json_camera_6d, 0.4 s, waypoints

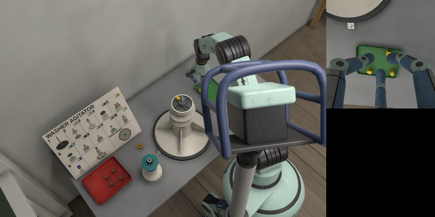R 194 -144 1622, 3 60 80, -18 -78 59, 26, tips 0 -21 147, 18 11 147, -18 11 146. Base. Camera 1463, -5 -52 -85
{"arm": {"position": [0.194, -0.144, 1.622], "rotation": [-0.983, 0.164, -0.084, -0.181, -0.784, 0.593], "gripper": 0.026, "thumb": [0.000, -0.021, 0.147], "index": [0.018, 0.011, 0.147], "middle": [-0.018, 0.011, 0.146]}, "base": [0.000, 0.000, 0.000]}

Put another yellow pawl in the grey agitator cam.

{"arm": {"position": [0.217, -0.129, 1.725], "rotation": [-0.988, -0.105, 0.111, 0.150, -0.798, 0.584], "gripper": 0.026, "thumb": [0.000, -0.021, 0.147], "index": [0.018, 0.010, 0.146], "middle": [-0.018, 0.011, 0.146]}, "base": [0.000, 0.000, 0.000]}
